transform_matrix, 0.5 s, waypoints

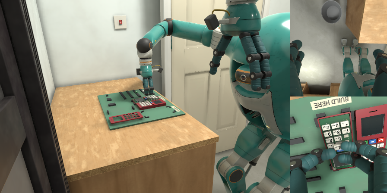R 460 -299 42, 0 5 -100, 10 99 5, 5, tips 0 -13 130, 12 12 132, -12 6 130. L 414 217 242, 0 0 -100, 0 -100 0, 126, tips 0 75 145, 12 -74 147, -12 -74 147. Base. Camera 735 570 354, -27 -90 -33, -95 31 -5
right matrix: -0.995 0.102 0.005 0.460 0.102 0.993 0.054 -0.299 0.001 0.054 -0.999 0.042; gripper: 0.005; thumb: 0.000 -0.013 0.130; index: 0.012 0.012 0.132; middle: -0.012 0.006 0.130
left matrix: 1.000 0.001 0.000 0.414 0.001 -1.000 -0.001 0.217 0.000 0.001 -1.000 0.242; gripper: 0.126; thumb: 0.000 0.075 0.145; index: 0.012 -0.074 0.147; middle: -0.012 -0.074 0.147
base: 0.000 0.000 0.000

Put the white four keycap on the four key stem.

right matrix: -0.995 0.103 0.001 0.452 0.103 0.993 0.058 -0.279 0.005 0.058 -0.998 0.024; gripper: 0.000; thumb: 0.000 -0.010 0.128; index: 0.012 0.007 0.129
left matrix: 1.000 0.000 0.000 0.414 0.000 -1.000 -0.001 0.217 0.000 0.001 -1.000 0.243
